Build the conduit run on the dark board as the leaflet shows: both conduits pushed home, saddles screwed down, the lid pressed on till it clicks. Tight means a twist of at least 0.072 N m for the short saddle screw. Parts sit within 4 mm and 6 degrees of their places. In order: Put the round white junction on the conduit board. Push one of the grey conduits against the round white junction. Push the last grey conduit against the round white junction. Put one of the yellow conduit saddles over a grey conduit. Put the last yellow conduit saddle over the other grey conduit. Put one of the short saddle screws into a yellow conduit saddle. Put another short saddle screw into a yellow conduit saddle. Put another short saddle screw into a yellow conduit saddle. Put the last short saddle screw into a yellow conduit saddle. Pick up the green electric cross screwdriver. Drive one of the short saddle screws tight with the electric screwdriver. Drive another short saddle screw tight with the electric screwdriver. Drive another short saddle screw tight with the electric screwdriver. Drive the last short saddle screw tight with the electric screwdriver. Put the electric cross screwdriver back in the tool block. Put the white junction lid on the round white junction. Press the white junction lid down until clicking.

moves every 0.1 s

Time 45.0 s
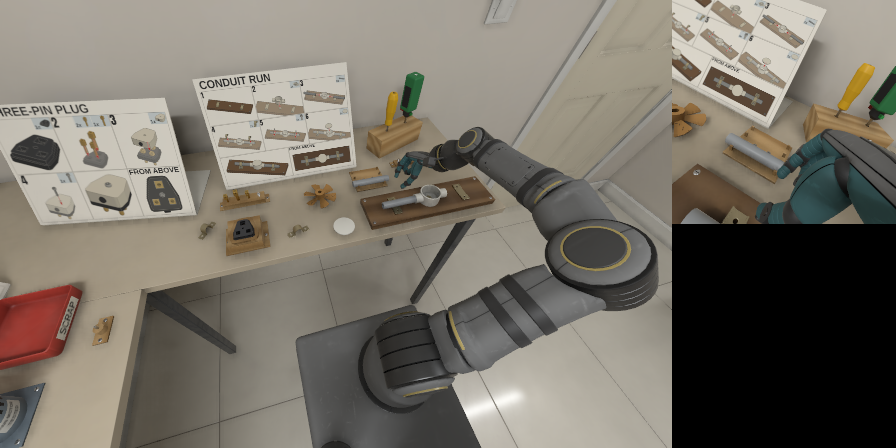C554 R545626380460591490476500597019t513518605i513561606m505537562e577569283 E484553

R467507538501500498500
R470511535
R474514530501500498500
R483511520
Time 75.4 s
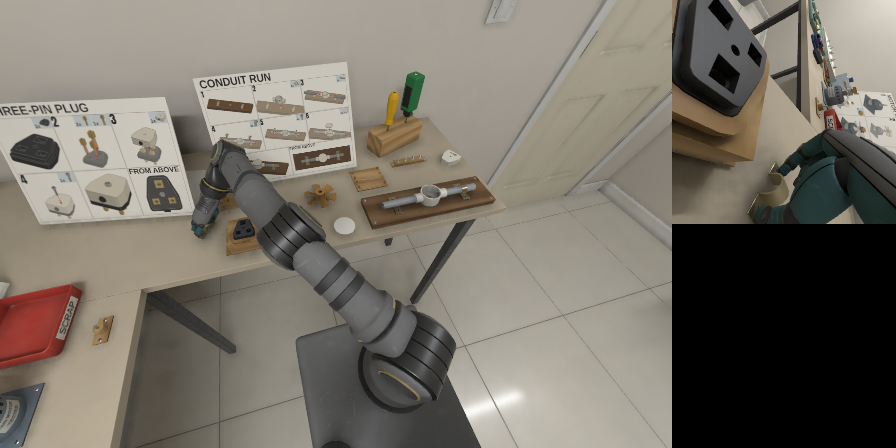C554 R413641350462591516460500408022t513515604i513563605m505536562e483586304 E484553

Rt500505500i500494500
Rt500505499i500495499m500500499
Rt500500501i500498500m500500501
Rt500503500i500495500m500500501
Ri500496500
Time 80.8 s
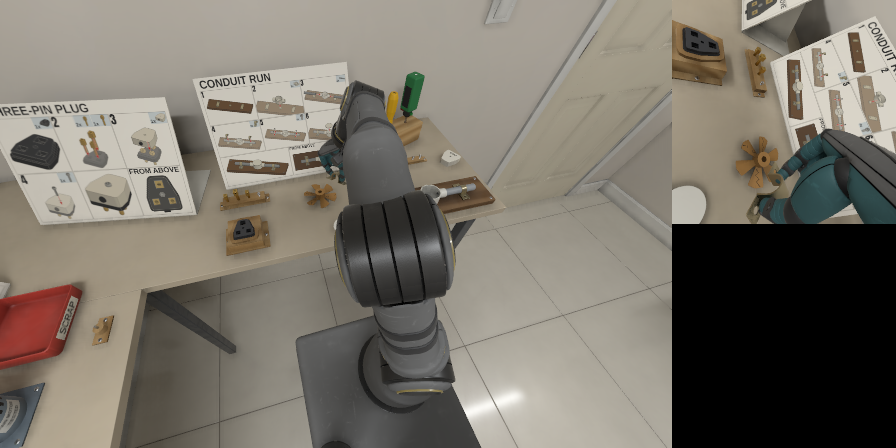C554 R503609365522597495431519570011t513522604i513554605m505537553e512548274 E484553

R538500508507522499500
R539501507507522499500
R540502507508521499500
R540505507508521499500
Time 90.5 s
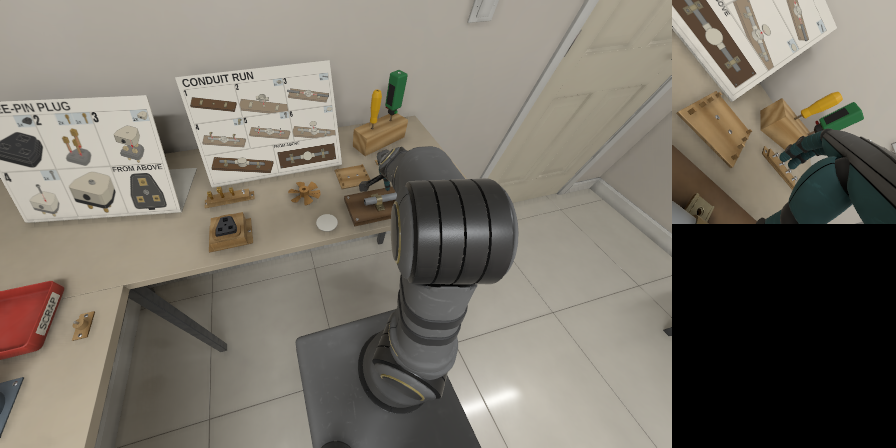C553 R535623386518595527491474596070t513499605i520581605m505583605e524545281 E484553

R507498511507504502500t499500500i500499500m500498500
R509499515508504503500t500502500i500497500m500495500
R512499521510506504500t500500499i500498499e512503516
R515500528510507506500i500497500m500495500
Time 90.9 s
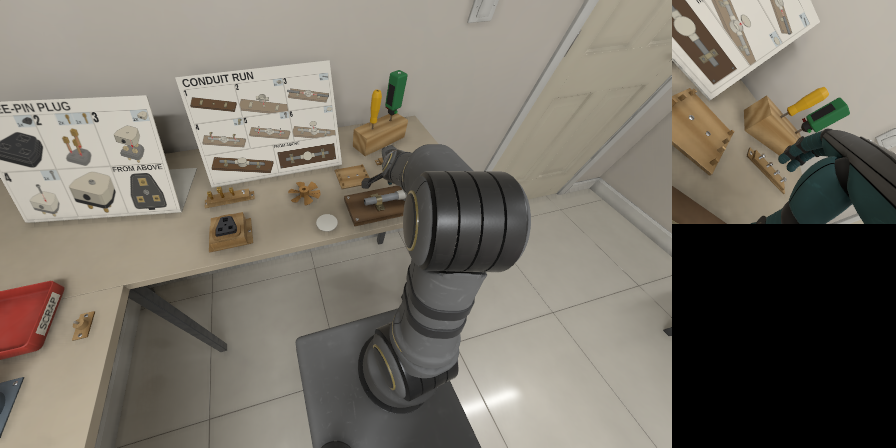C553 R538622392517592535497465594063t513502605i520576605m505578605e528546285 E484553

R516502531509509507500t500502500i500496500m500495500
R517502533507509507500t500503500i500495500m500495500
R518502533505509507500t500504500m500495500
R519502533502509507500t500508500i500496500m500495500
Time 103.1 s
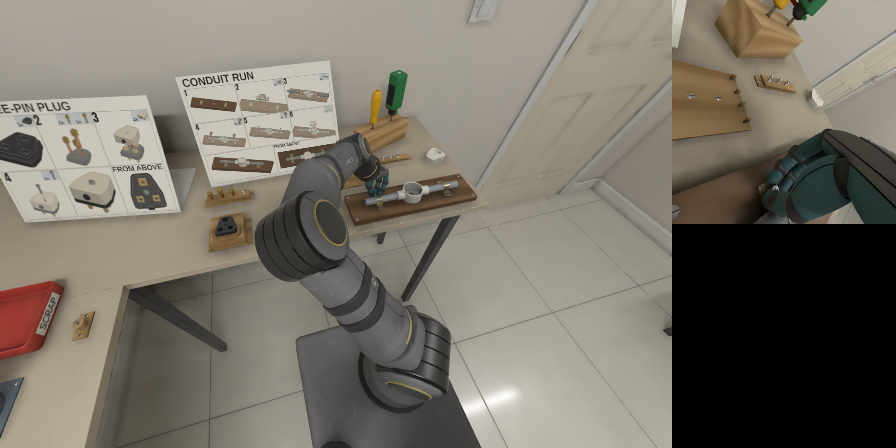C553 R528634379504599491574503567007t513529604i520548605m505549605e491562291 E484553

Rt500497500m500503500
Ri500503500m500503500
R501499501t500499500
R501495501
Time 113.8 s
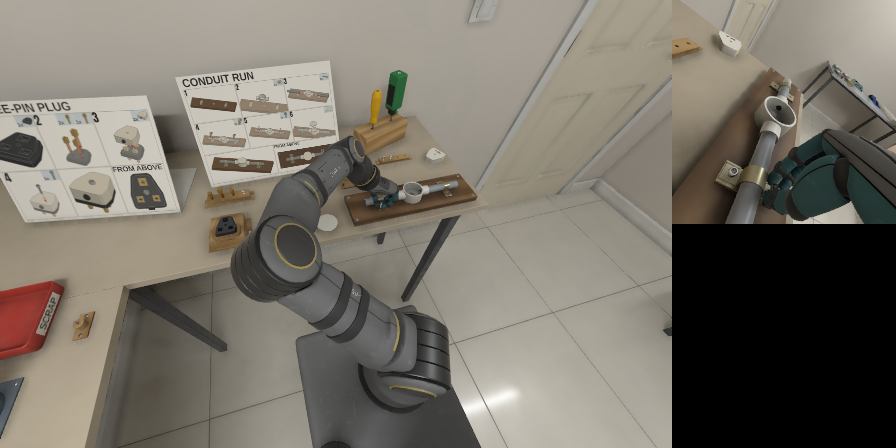C553 R531632368499599510600501500004t513530605i520547606m505546605e482568287 E484553

hold
hold
hold
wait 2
R501500501
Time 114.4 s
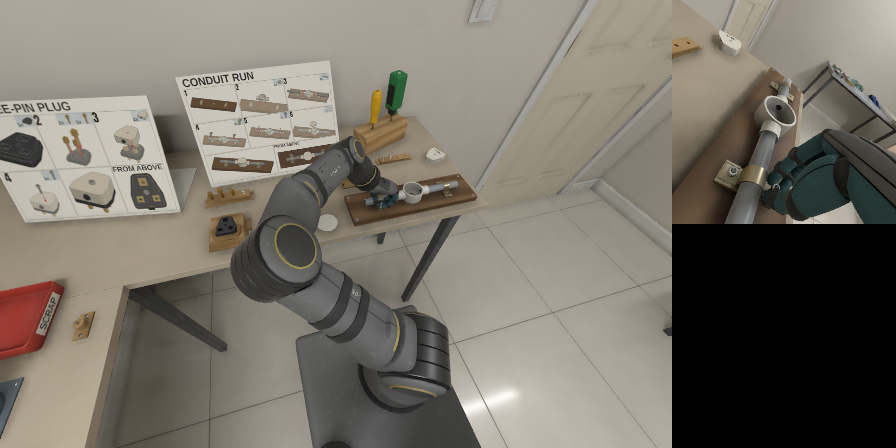C553 R531633368499599510600501500004t513530605i520547606m505546605e482568287 E484553

hold
hold
hold
hold
R501499500
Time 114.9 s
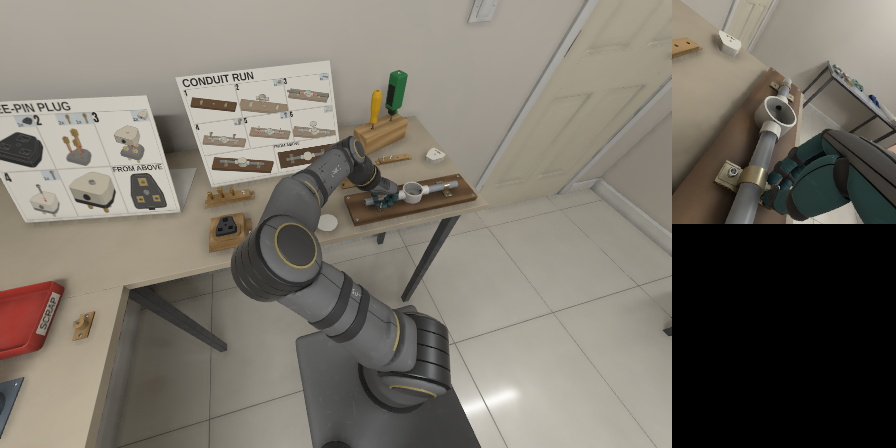C553 R531633368499599510600501500004t513530605i520547606m505546605e483568288 E484553

R501498500
R501497500
R501497501
hold
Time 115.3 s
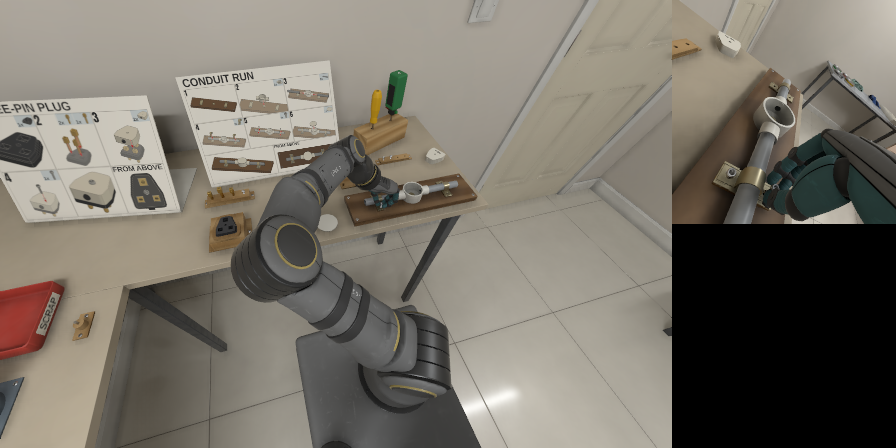C553 R531632368499599510600501500004t513530605i520547606m505546605e483568287 E484553

hold
hold
R501501500
R501502500
hold
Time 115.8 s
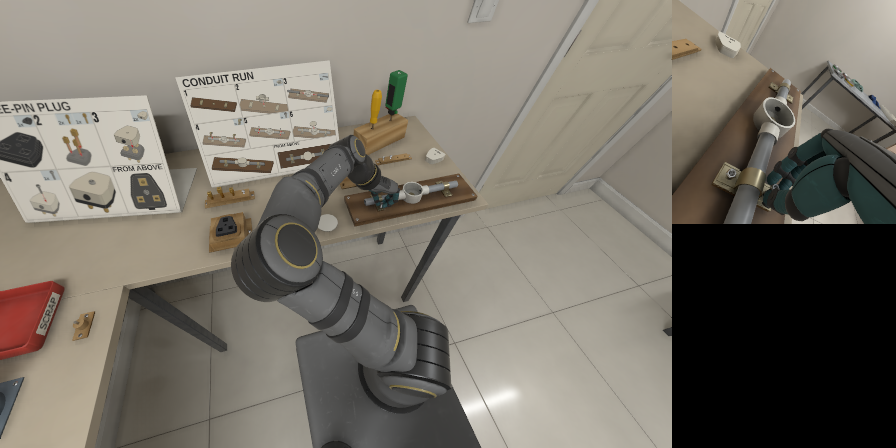C553 R531632368499599510600501500004t513530605i520547606m505546605e483568287 E484553

hold
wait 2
R501501500
hold
hold
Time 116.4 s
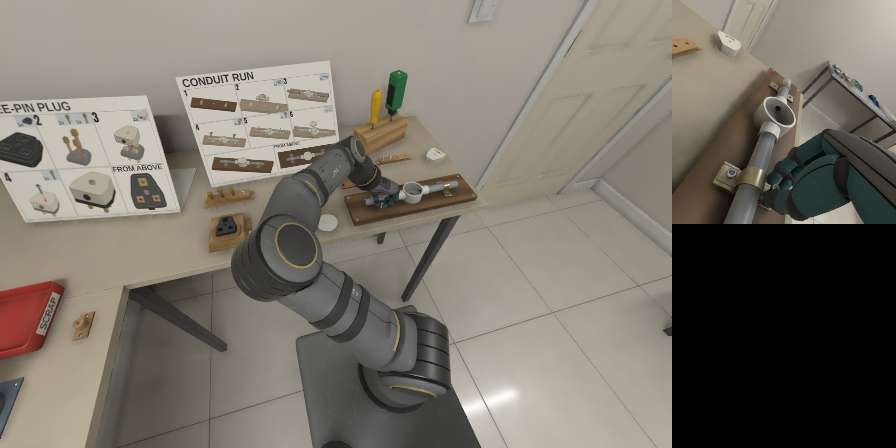C553 R531632368499599510600501500004t513530605i520547606m505546605e483568287 E484553

R500500501
hold
hold
hold
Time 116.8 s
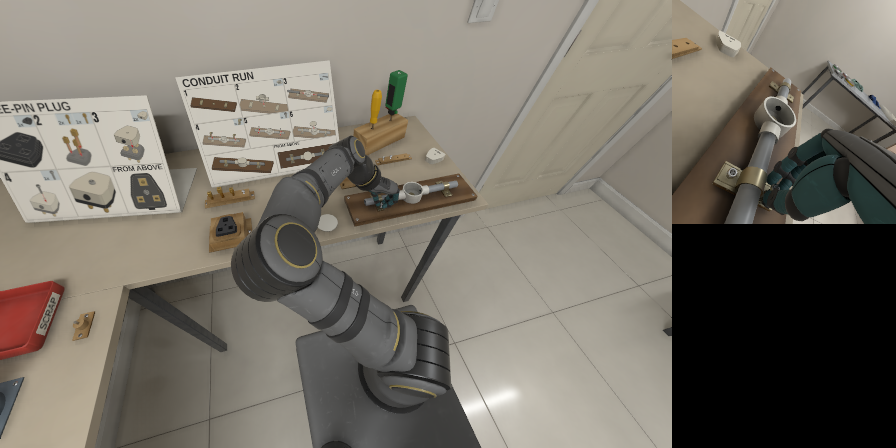C553 R531632368499599510600501500004t513530605i520547606m505546605e483568288 E484553

R501499500
R501497500
R500497501
hold
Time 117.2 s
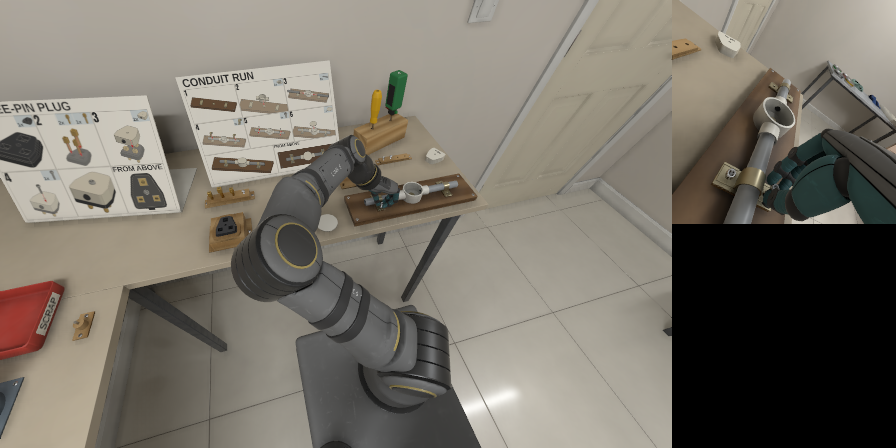C553 R531632368499599510600501500004t513530605i520547606m505546605e483568287 E484553

hold
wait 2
R501501501
R501502501
hold
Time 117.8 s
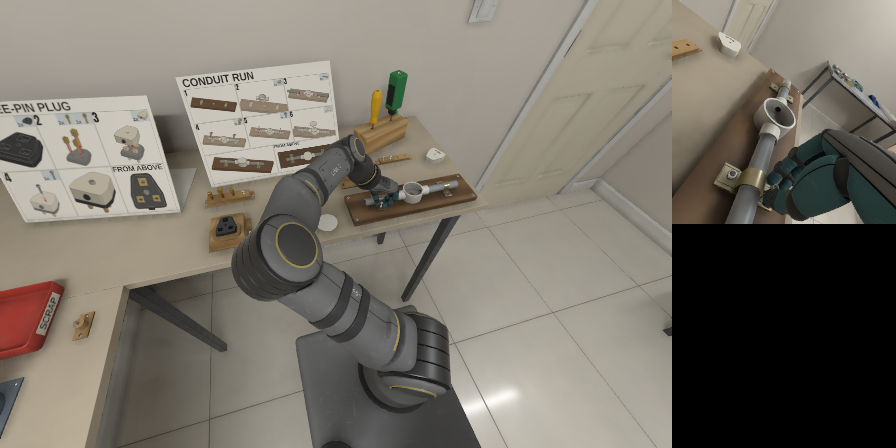C553 R531632368499599510600501500004t513530605i520547606m505546605e483568288 E484553

hold
hold
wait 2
R500501500
hold
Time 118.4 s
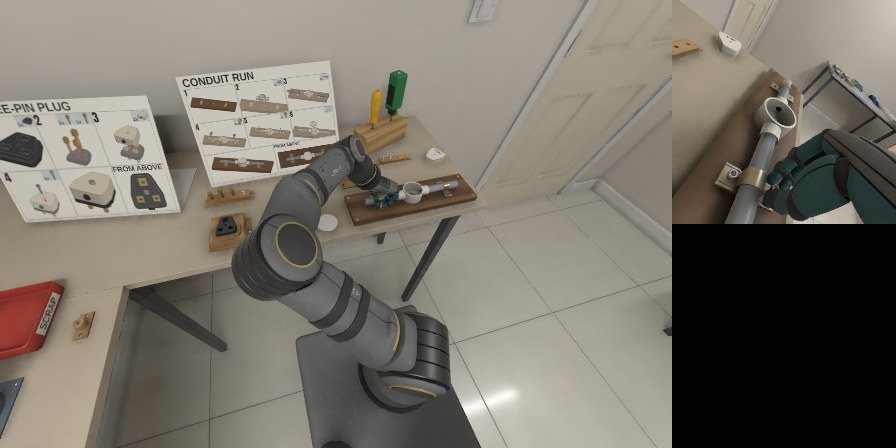C553 R531632368499599510600501500004t513530605i520547606m505546605e483568288 E484553

hold
hold
R501499501
R501497500
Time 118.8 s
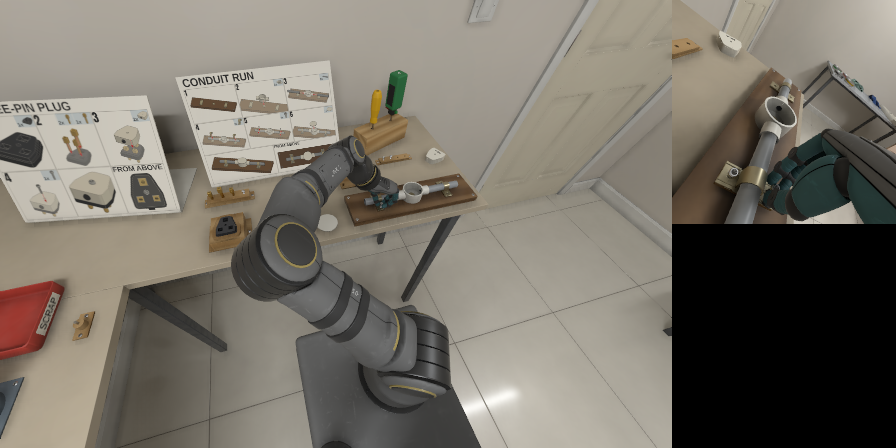C553 R531632368499599510600501500004t513530605i520547606m505546605e483568288 E484553

hold
R500497499
hold
hold
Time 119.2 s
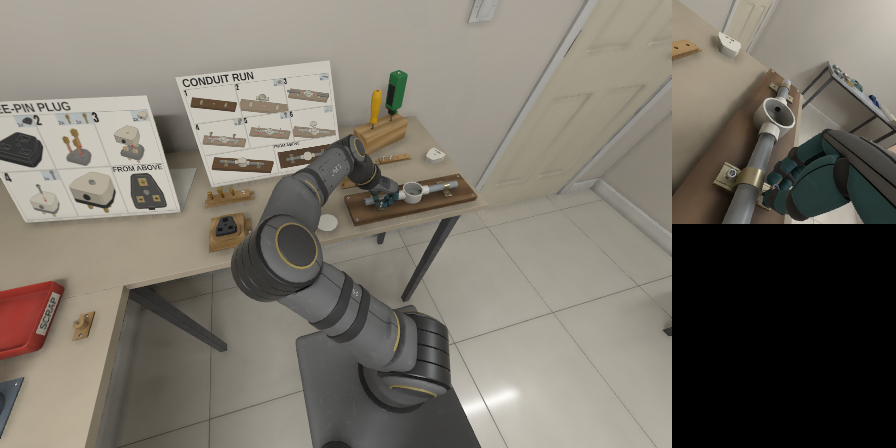C553 R531632368499599510600501500004t513530605i520547606m505546605e483568287 E484553

hold
R501501500
R501502500
hold
R500502501
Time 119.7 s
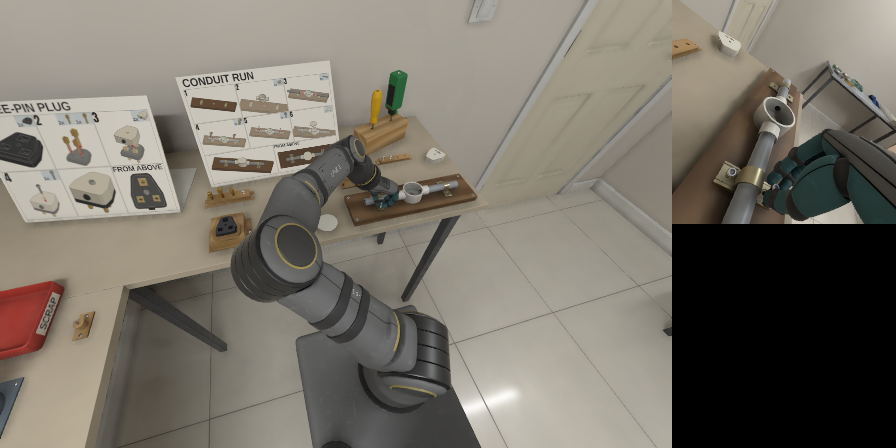C553 R531632368499599510600501500004t513530605i520547606m505546605e483568287 E484553

hold
hold
R501500500
hold
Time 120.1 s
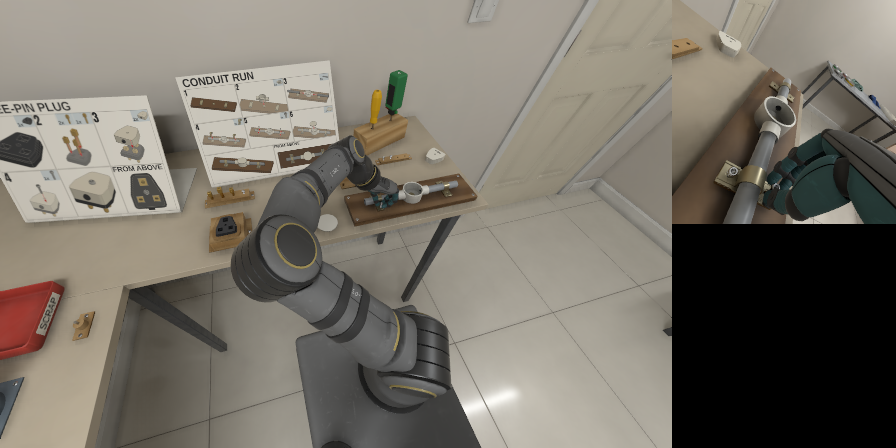C553 R531632368499599510600501500004t513530605i520547606m505546605e483568287 E484553

R501499500
R501498500
R500497501
hold
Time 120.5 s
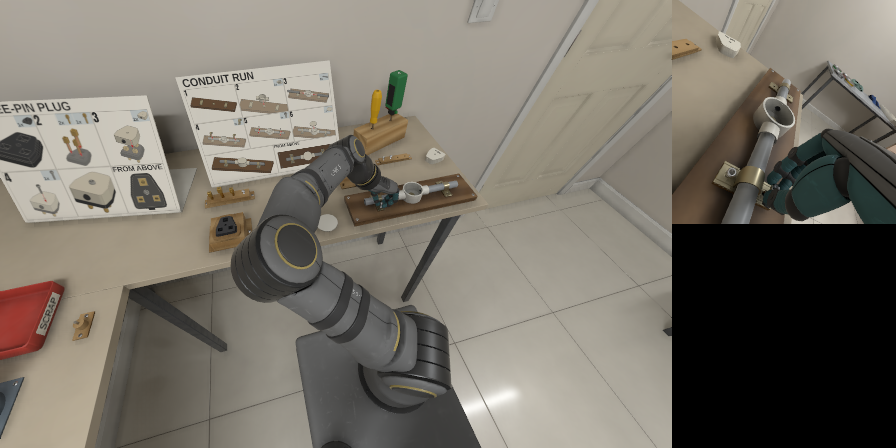C553 R531632368499599510600501500004t513530605i520547606m505546605e483568287 E484553

R500499501
R501500500
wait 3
R501501501
R501502501
hold
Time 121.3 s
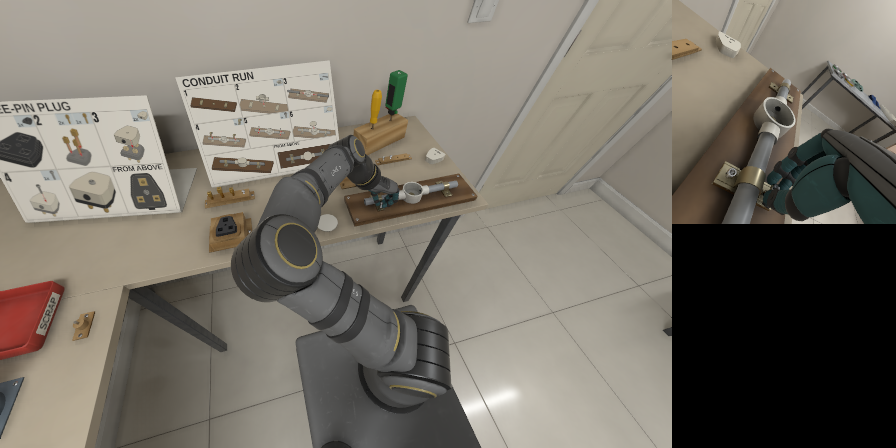C553 R531632368499599510600501500004t513530605i520547606m505546605e483568287 E484553

hold
R500501500
hold
hold
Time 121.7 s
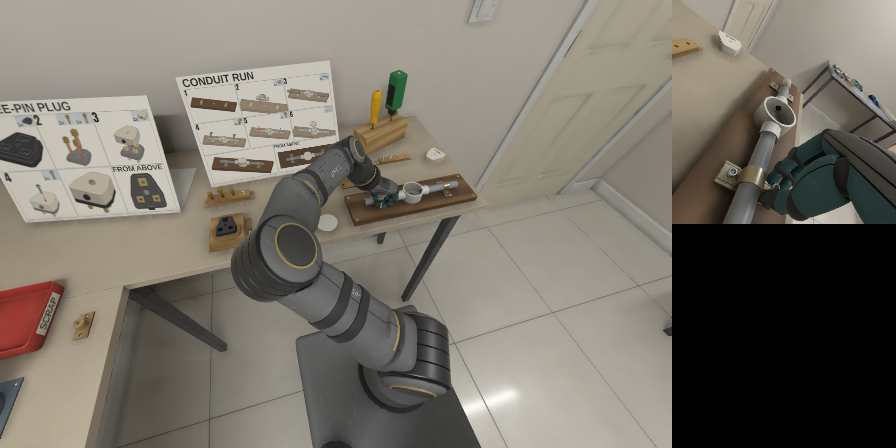C553 R531632368499599510600501500004t513530605i520547606m505546605e483568287 E484553

Rt500501499
hold
hold
R501501500
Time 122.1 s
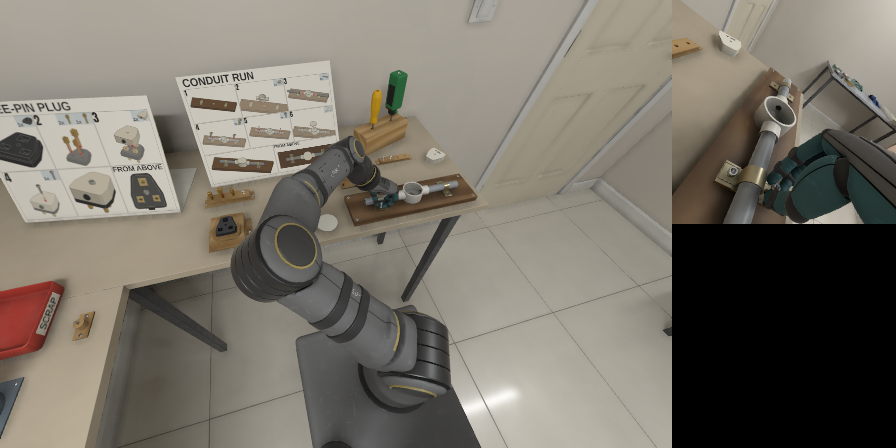C553 R531632368499599510600501500004t513530604i520547606m505546605e483568287 E484553

Rt500502500
hold
hold
hold
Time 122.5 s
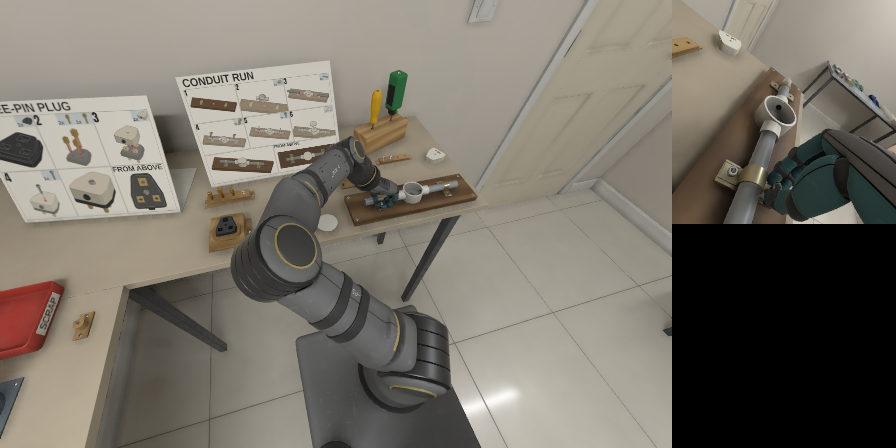C553 R531633368499599510600501500003t513531604i520547606m505546605e483568287 E484553

Rm500499500
hold
R501498501m500499500
R501497501
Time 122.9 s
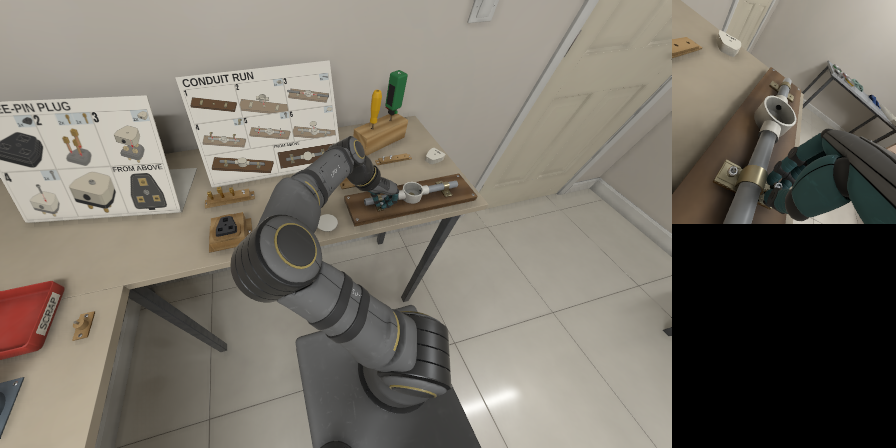C553 R531632368499599510600501500002t513531604i520546606m505545605e483568287 E484553

R501497501
hold
R500498501
hold
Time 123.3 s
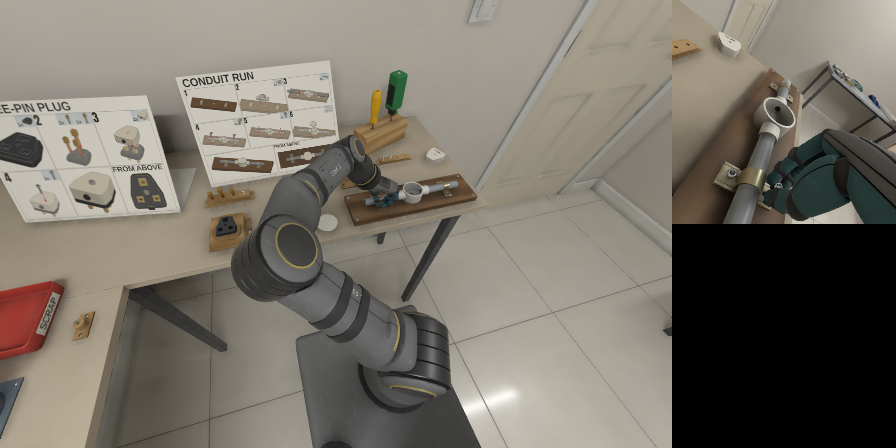C553 R531632368499599510600501500002t513531604i520546606m505545605e483568287 E484553

hold
R501500500
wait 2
R501494500
R501488500
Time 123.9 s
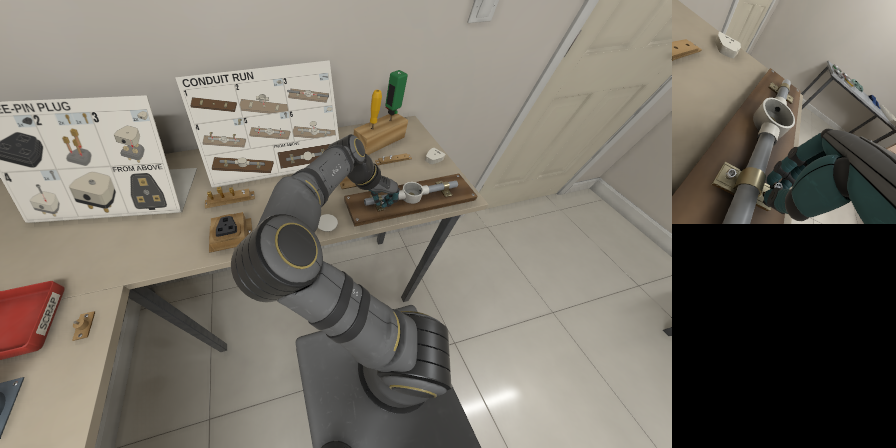C553 R531631368499599510600501500002t513531604i520546606m505545605e483568287 E484553

R500483500
R501480500
R502475498
R503468495
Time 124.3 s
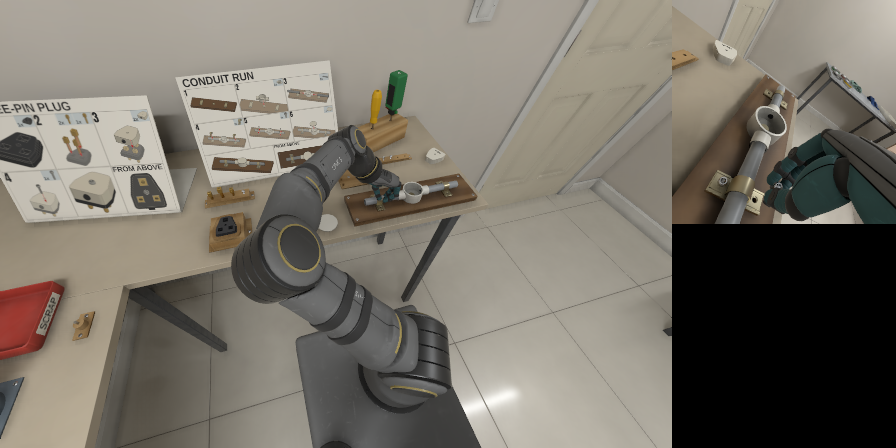C553 R531625368499599510600501500002t513531604i520546606m505545605e484566286 E484553

R504462492
R505459490
R506457489
R506457488
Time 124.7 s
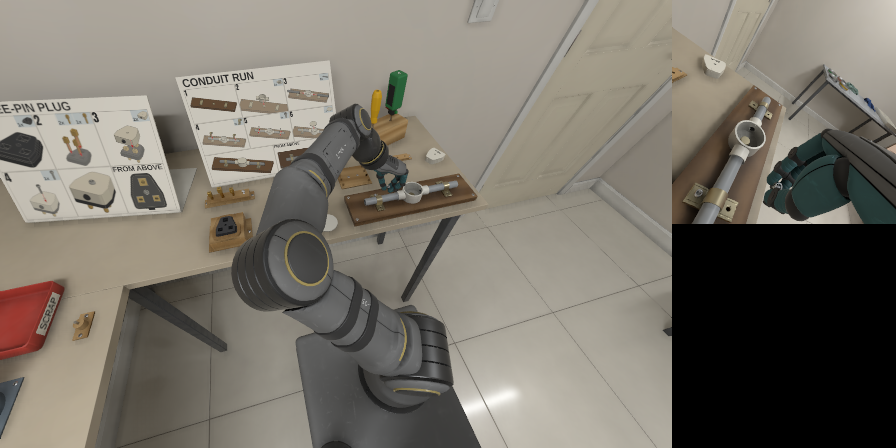C553 R532614365499599510600501500002t513531604i520546606m505545605e486562281 E484553

R506456488
R506456488
R506456488
R506457488
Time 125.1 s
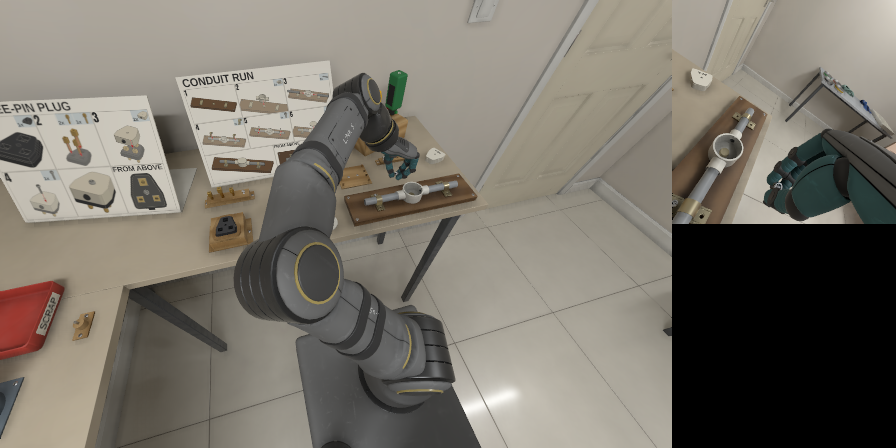C553 R534598360499599511600501500002t513531604i520546606m505545605e489559277 E484553

R507456488
R506457488
R507456488
R506457489
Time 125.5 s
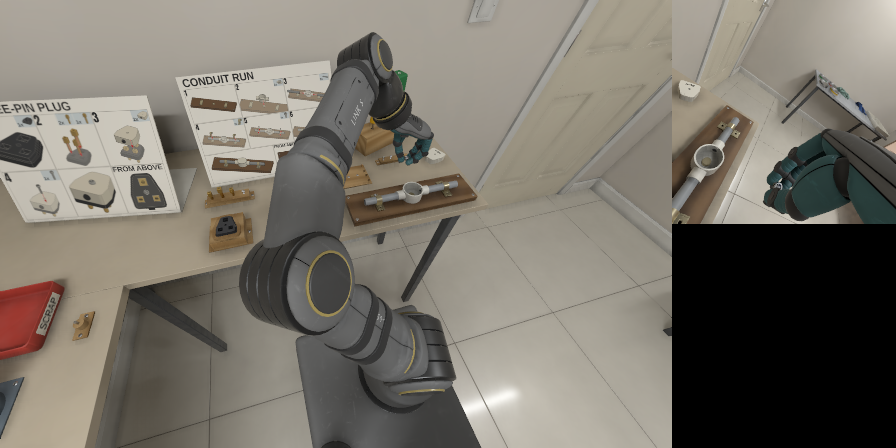C553 R536585357499599510600501500002t513531604i520546606m505545605e492557275 E484553

R506456489
R506456488
R506456488
R506457488
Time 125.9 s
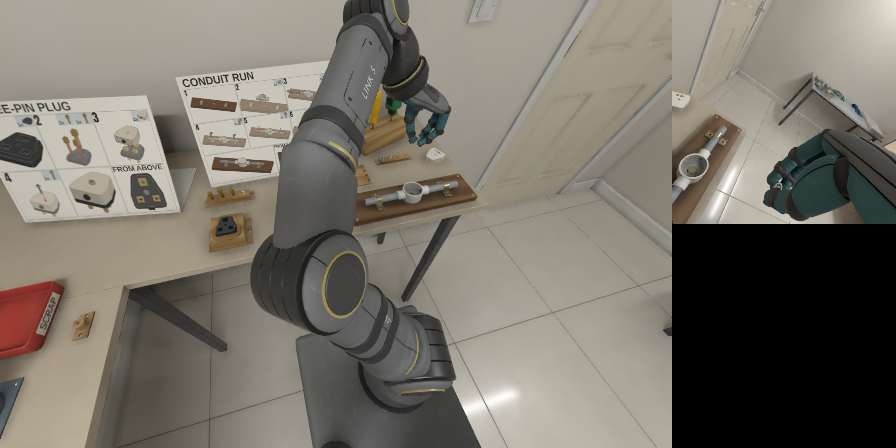C553 R538568352499599510600501500002t513531604i520546606m505545605e495554275 E484553

R506460490
R506465491
R505471493
R504477494
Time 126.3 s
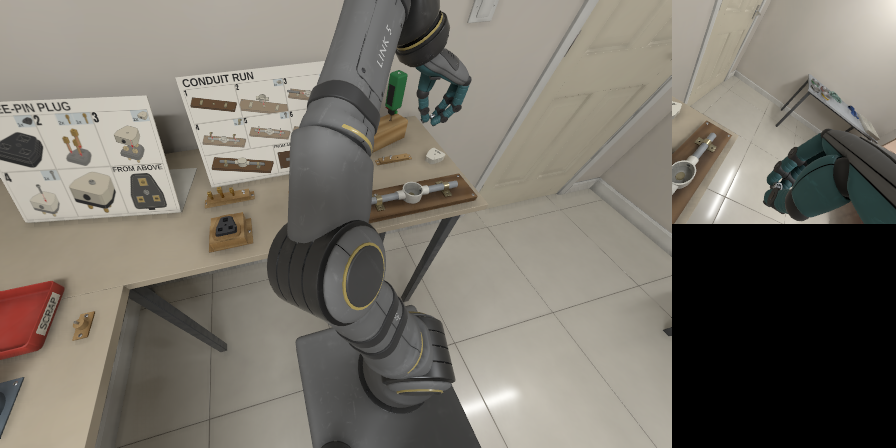C553 R540556349499599510600501500002t513531604i520546606m505545605e499552277 E484553

R502486497
R501493499
hold
hold
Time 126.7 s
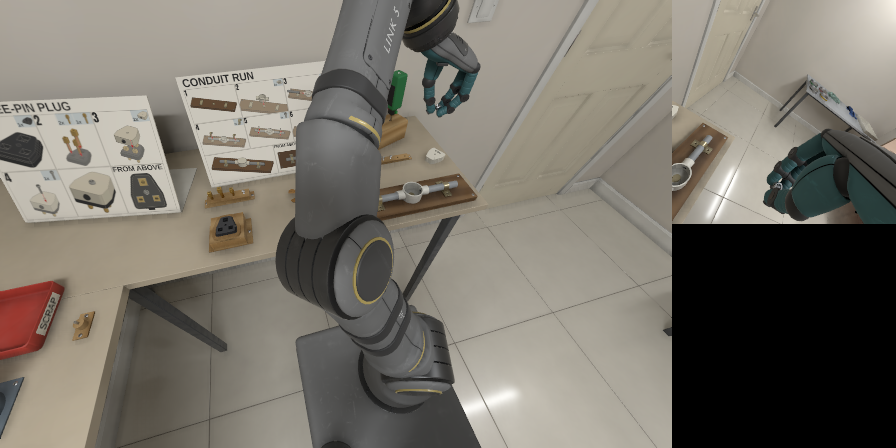C553 R540553348499599510600501500002t513531604i520546606m505545605e500552278 E484553

hold
R503511513497495500500
R506522524495491501500
R508531534493487501500
R509534536493486502500
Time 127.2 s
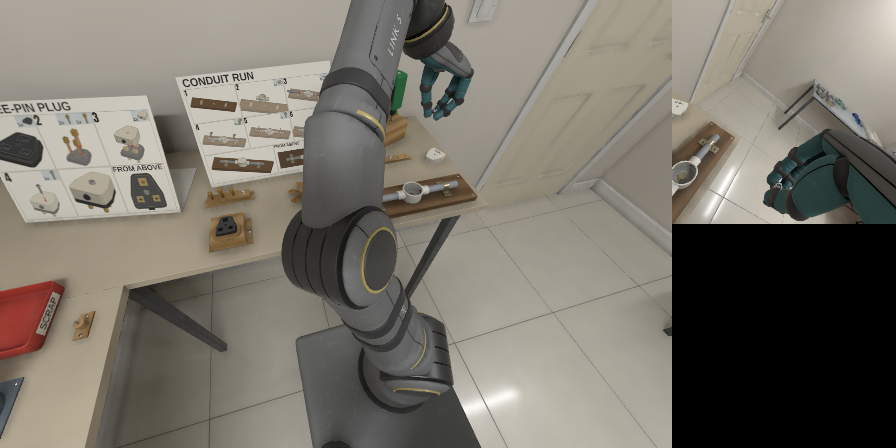C553 R541558353498600505600502508002t513531604i520546606m505545605e502551281 E484553

R509534537493486502500
R509535537494486502500
R509535537495485503500
R509535537495485503500
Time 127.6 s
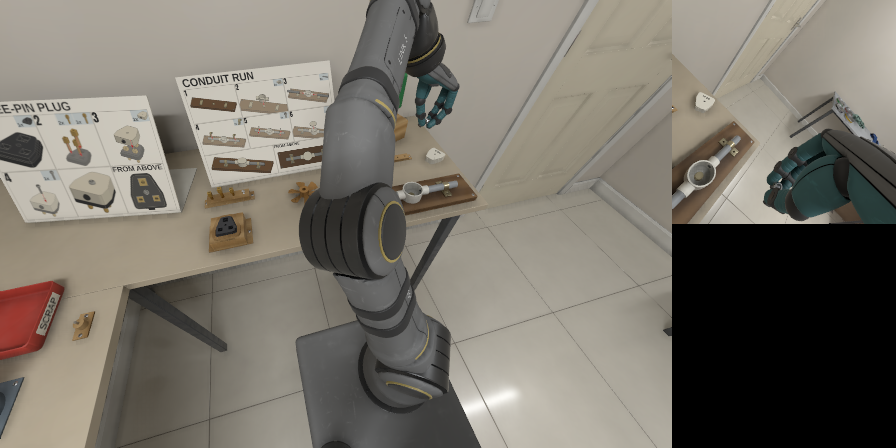C553 R544569365496600497597505523002t513531604i520546606m505545605e505551287 E484553

R509534536496485503500
R509534536497486503500
R509534536498485504500
R509535536498485504500
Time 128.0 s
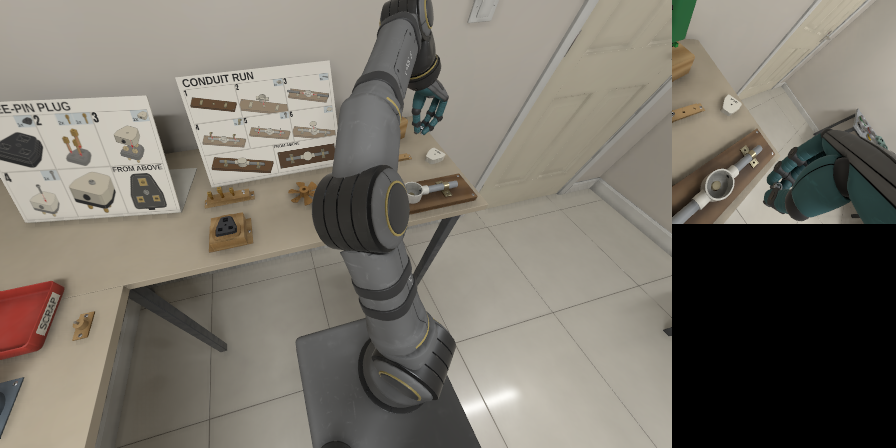C553 R546581376493599491592510539002t513531604i520546606m505545605e508554295 E484553

R509535536499485504500
R509535536500486503500
R509535536501486503500
R509535536501486503500
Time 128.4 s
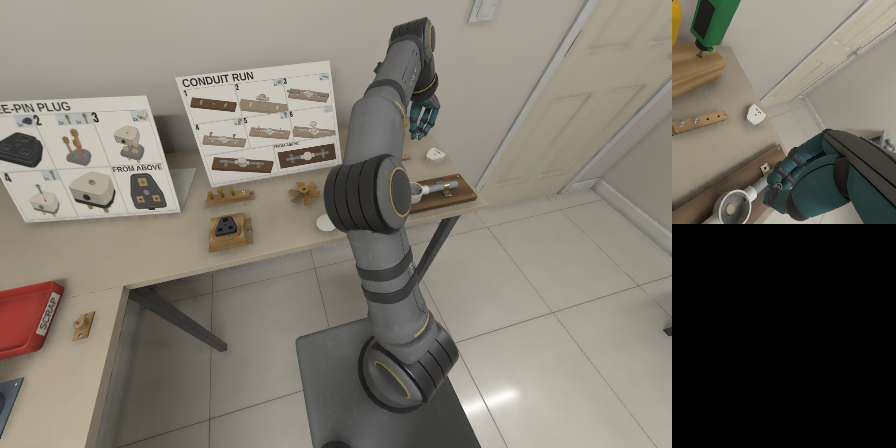C553 R549592388491599488584514553002t513531604i520546606m505545605e510557304 E484553

R509535536502485503500
R509535536504485503500
R509534535505485503500
R509534535506486503500
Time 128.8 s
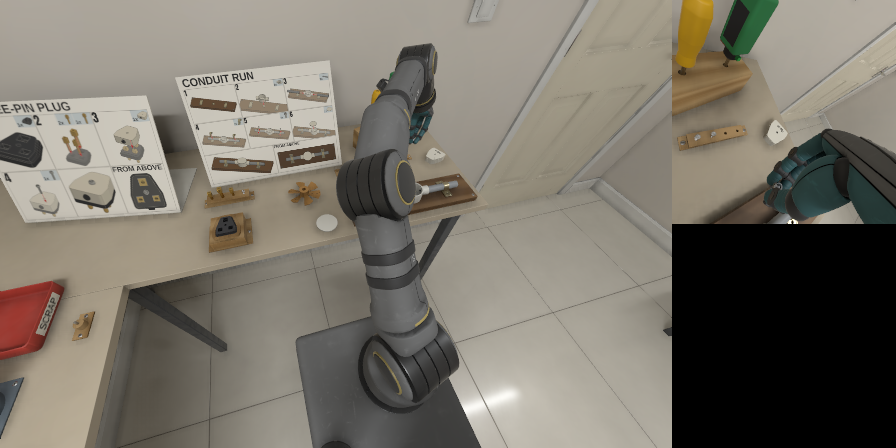C553 R552604400490599489573515567002t513531604i520546606m505545605e514562311 E484553

R509535535506486502500
R509535535507486502500
R509535535507486501500
R509534534508486501500
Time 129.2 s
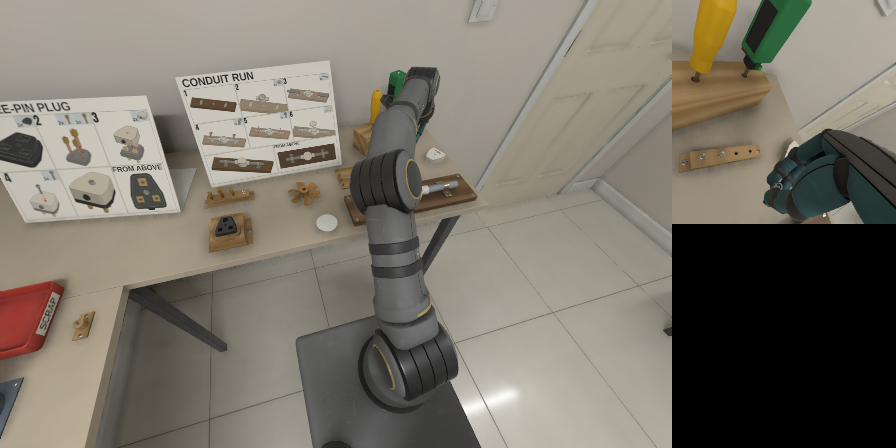C553 R554614410489599493563513577002t513531604i520546606m505545605e519567318 E484553

R508535534508486501500
R508534533509487500500
R508535532509487500500
R508533529509488500500
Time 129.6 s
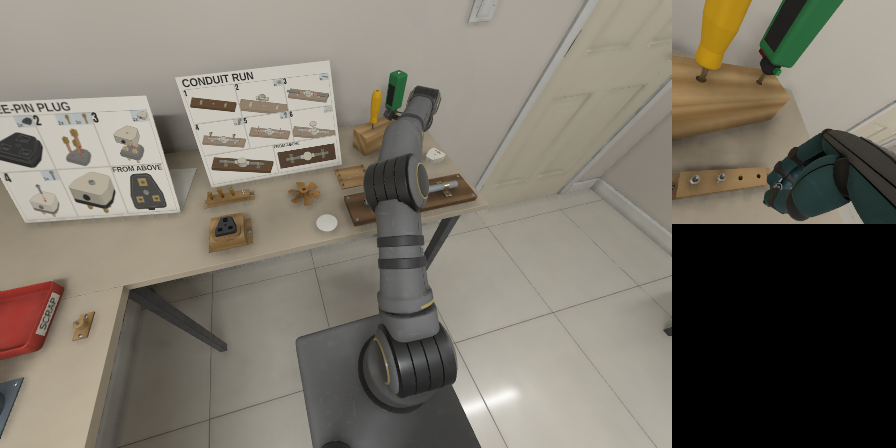C553 R556626422489599500548505587002t513531604i520546606m505545605e525574324 E484553

R506524521507491500500
hold
R501504504
hold
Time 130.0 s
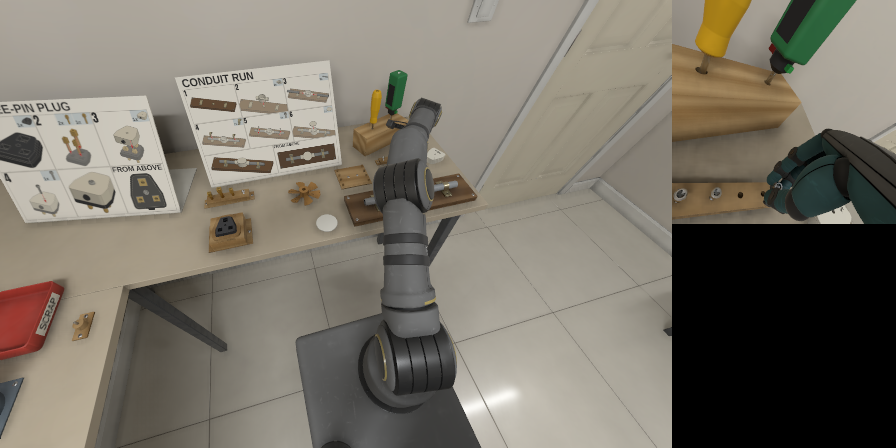C553 R558632427489599505541500591002t513531604i520546606m505545605e529578327 E484553

hold
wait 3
R499499500
hold
hold
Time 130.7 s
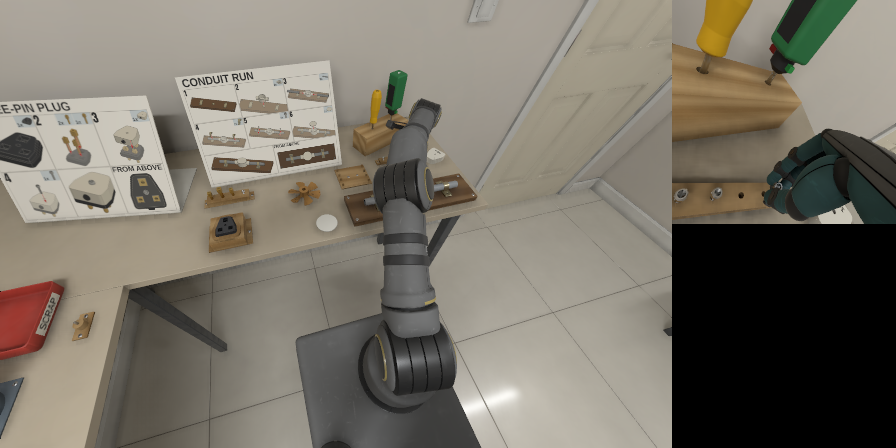C553 R558632428489599505541500591002t513531604i520546606m505545605e529578327 E484553

hold
R500503499
R499505499
R498508498
R498508499
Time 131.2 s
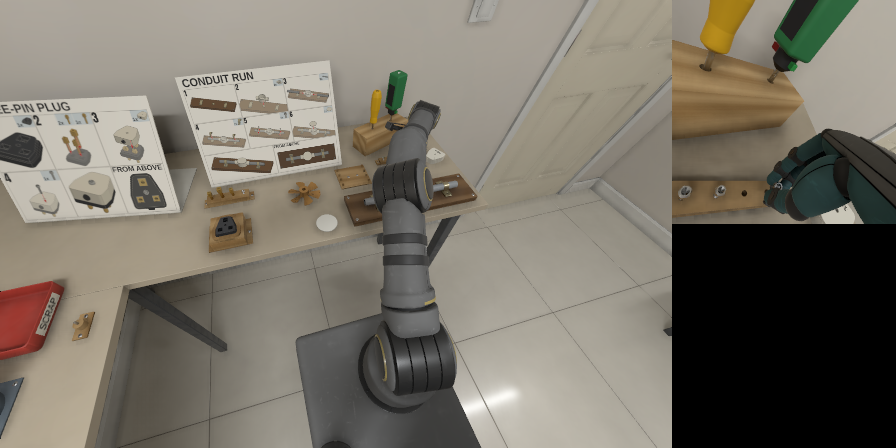C553 R557634427489599505541500591002t513531604i520546606m505545605e528578326 E484553

R499507499
R500505500
R501504501
R502504501
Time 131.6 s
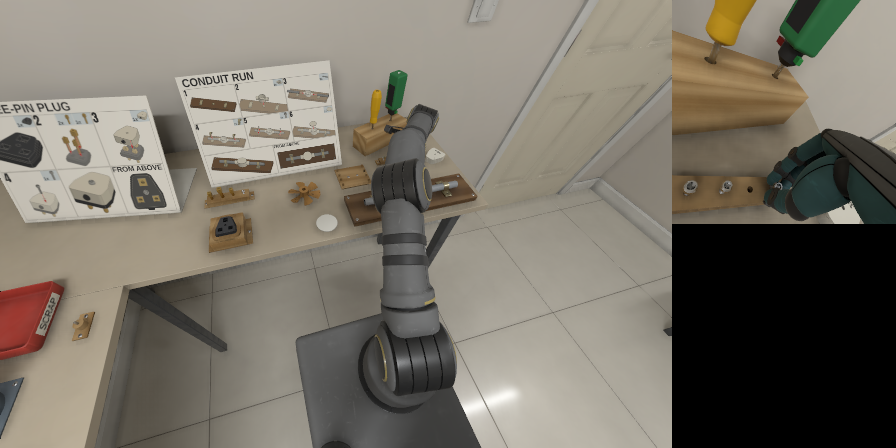C553 R557636427489599505541500591002t513531604i520546606m505545605e528578327 E484553

hold
hold
Rm500502500
hold
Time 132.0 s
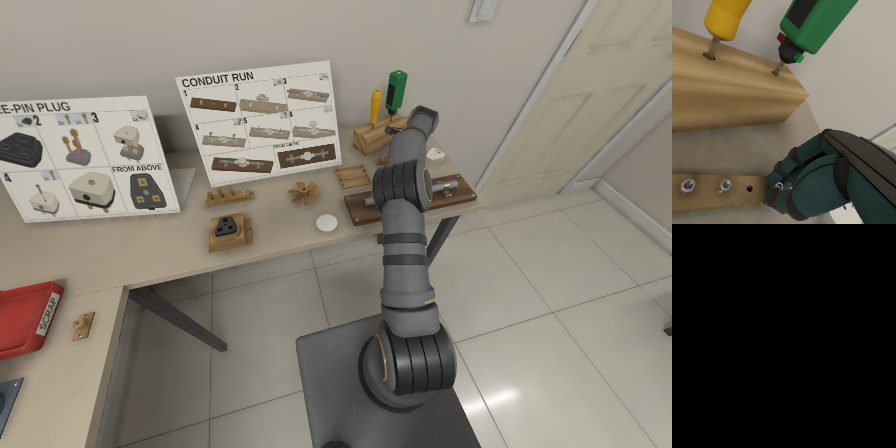C553 R558637427489599505541500591002t513531604i520546606m505545605e528578327 E484553

hold
R502500501
R503501502
R503502502
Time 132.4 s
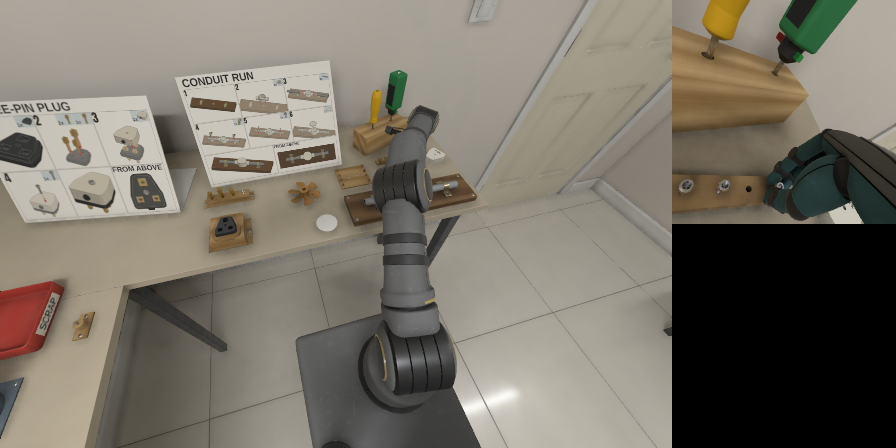C553 R558637428489599505541500591002t513531604i520546606m505547605e529579327 E484553

hold
hold
R500501500
hold
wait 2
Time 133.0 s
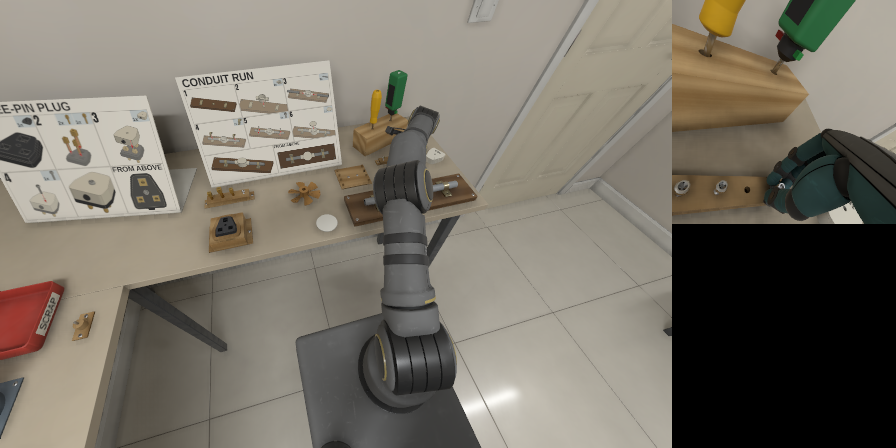C553 R558637428489599505541500591002t513531604i520546605m505546605e529579327 E484553

Rt500501500
R500501499
R500501499499500500500
R500502499
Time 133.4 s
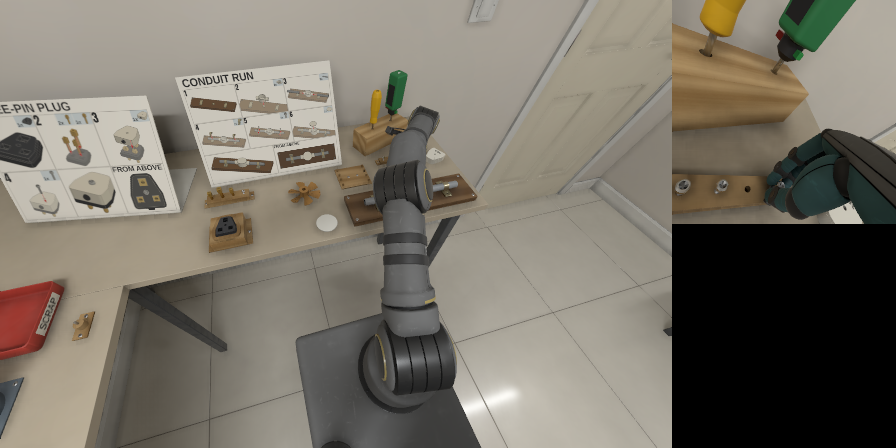C553 R558637428489599505541500591001t513532604i520546605m505547605e529579327 E484553

hold
hold
R499501501499500497500t500499500
R499501502497500494500
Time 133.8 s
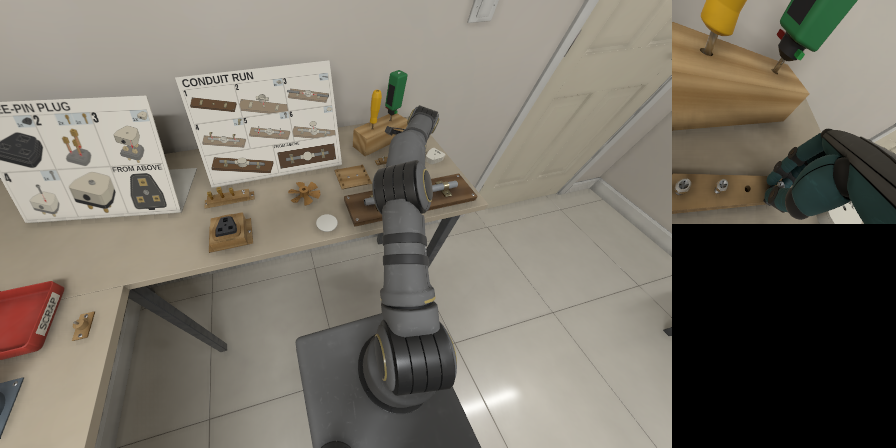C553 R558637428490599504541500591002t513532604i520546605m505546605e529579328 E484553

R498501503496500491500
R498500503496500491500
R498500502497500493500
Rt500501500
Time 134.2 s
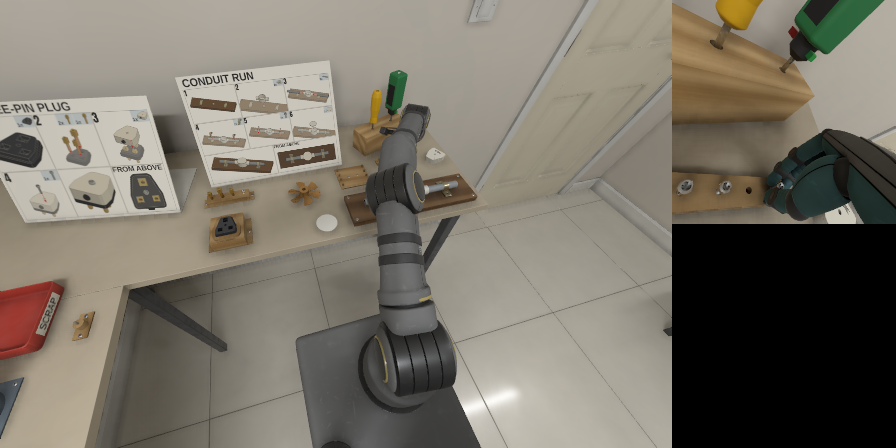C553 R558637428500600500541500591002t513531604i519546605m505547605e526582329 E484553

hold
hold
hold
Rt500500499i500501500
